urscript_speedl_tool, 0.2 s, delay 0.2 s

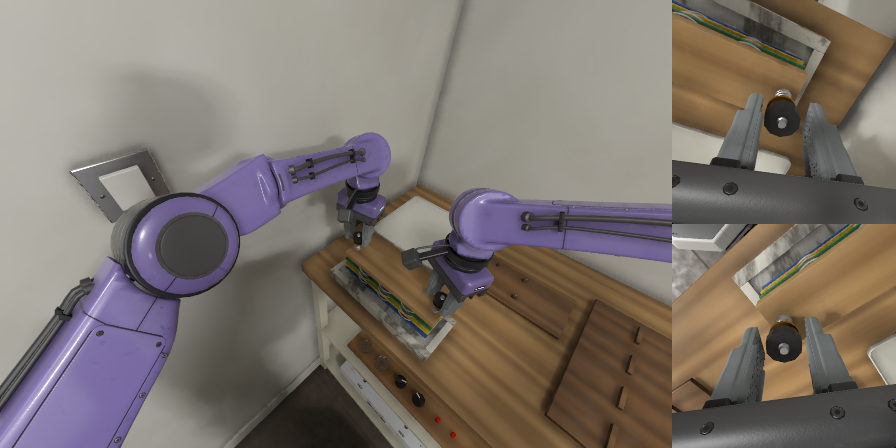R 203 441 263, 0 100 0, -29 0 96, 37. L 53 440 431, 0 100 0, -82 0 58, 36. Base. Head -3 43. Camera 1447, 0 68 73, 100 0 0

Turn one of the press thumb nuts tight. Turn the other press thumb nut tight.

speedl(in_tool([-0.001, 0.000, -0.005, -0.01, 0.01, -1.95]), a=5) # right
rq_move(155) # right
speedl(in_tool([-0.001, 0.000, -0.001, 0.00, 0.00, -1.24]), a=5) # left
rq_move(157) # left
set_base([0.000, 0.000, 0.00])
set_head([0.00, 0.00])
